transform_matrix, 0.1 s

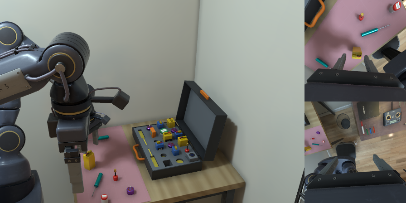R 365 -254 1255, 0 0 -100, 0 -100 0, 110. L 328 295 907, 1 0 -100, -63 -78 -1, 56. Base. Camera 444 -771 1669, 10 87 -47, 99 -12 0
right matrix: 1.000 0.000 -0.002 0.365 0.000 -1.000 0.001 -0.254 -0.002 -0.001 -1.000 1.255; gripper: 0.110
left matrix: 0.779 -0.626 0.009 0.328 -0.626 -0.779 0.003 0.295 0.005 -0.008 -1.000 0.907; gripper: 0.056
base: 0.000 0.000 0.000

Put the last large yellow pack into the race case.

right matrix: 1.000 0.000 -0.001 0.366 0.000 -1.000 0.001 -0.254 -0.001 -0.001 -1.000 1.255
left matrix: 0.768 -0.640 -0.001 0.320 -0.640 -0.768 -0.005 0.294 0.003 0.004 -1.000 0.904
